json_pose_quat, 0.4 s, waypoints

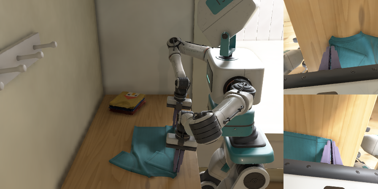R 299 -161 23, 14 0 -99, -99 1 -14, 3. L 300 227 22, 15 0 -99, 99 0 15, 4. Base. Camera 329 1361 887, 9 -91 -40, -100 -8 -4
{"right": {"position": [0.299, -0.161, 0.023], "rotation": [0.051, -0.703, 0.708, -0.050], "gripper": 0.003}, "left": {"position": [0.300, 0.227, 0.022], "rotation": [0.053, 0.706, 0.704, 0.052], "gripper": 0.004}, "base": [0.000, 0.000, 0.000]}

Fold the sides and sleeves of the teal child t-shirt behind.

{"right": {"position": [0.298, -0.161, 0.022], "gripper": 0.049}, "left": {"position": [0.300, 0.227, 0.023], "rotation": [0.050, 0.706, 0.704, 0.050], "gripper": 0.050}}
